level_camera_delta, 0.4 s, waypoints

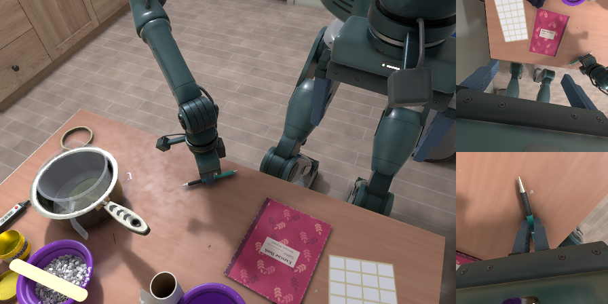R -89 662 461, 0 100 -1, -27 1 96, 9. L 145 296 264, 0 100 0, -86 0 52, 110. Camera 680, -5 78 63, 100 6 0

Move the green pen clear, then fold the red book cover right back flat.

R465484503500468500497 L500500500
